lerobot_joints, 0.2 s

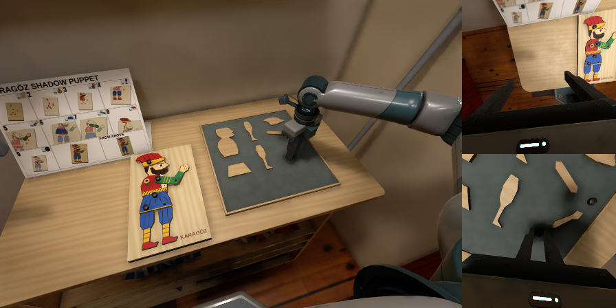R joints 71 60 -82 107 78 -84 26, 555 -376 24, 0 0 -100, 35 -94 0, 24. L joints 104 65 -83 107 -78 107 -135, 529 409 296, 0 0 -100, 0 -100 0, 128. Torso joints 633. Base. Head -16 49. Camera 130 -21 605, 63 -18 -75, -28 -96 0
{"right_j1.pos": 70.8, "right_j2.pos": 60.5, "right_j3.pos": -82.1, "right_j4.pos": 107.0, "right_j5.pos": 78.2, "right_j6.pos": -84.2, "right_j7.pos": 26.2, "right_grip.pos": 19, "left_j1.pos": 103.8, "left_j2.pos": 64.6, "left_j3.pos": -82.9, "left_j4.pos": 107.4, "left_j5.pos": -78.2, "left_j6.pos": 106.7, "left_j7.pos": -135.0, "left_grip.pos": 100, "t1.pos": 633.1, "forward.pos": 0.0, "left.pos": 0.0, "turn_left.pos": 0.0, "pan.pos": -16.0, "tilt.pos": 48.7}

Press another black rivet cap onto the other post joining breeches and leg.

{"right_j1.pos": 70.8, "right_j2.pos": 60.5, "right_j3.pos": -82.1, "right_j4.pos": 107.0, "right_j5.pos": 78.3, "right_j6.pos": -84.2, "right_j7.pos": 26.2, "right_grip.pos": 0, "left_j1.pos": 103.8, "left_j2.pos": 64.6, "left_j3.pos": -82.9, "left_j4.pos": 107.4, "left_j5.pos": -78.2, "left_j6.pos": 106.7, "left_j7.pos": -135.0, "left_grip.pos": 100, "t1.pos": 633.0, "forward.pos": 0.1, "left.pos": 0.0, "turn_left.pos": 0.0, "pan.pos": -16.0, "tilt.pos": 48.6}
